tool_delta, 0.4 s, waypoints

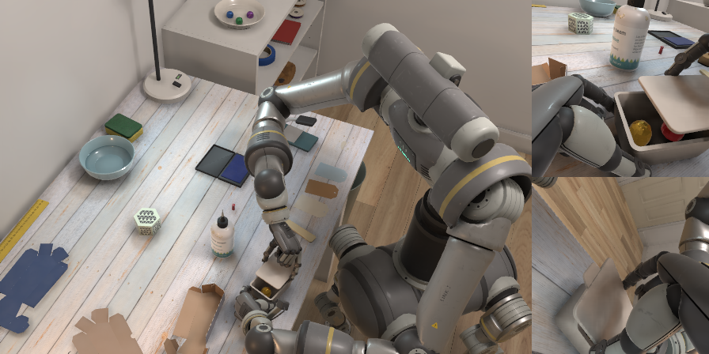R 90 1236 833, -30 86 -41, 80 0 -60, 45, tips 12 0 105, 13 78 105, 5 38 52, -8 34 48, -18 34 43. L 50 1285 781, 44 64 63, 82 0 -57, 40, tips 13 -3 106, 13 -72 106, 5 -38 53, -8 -35 47, -18 -35 43. Camera 1297, 4 74 67, 100 -5 0

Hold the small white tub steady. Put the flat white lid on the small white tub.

R483501517503499504485t501520500i500480500m500500500r500500500l500500500 L500500500500500500485t501487501i500515499m500500500r500501501l500500500
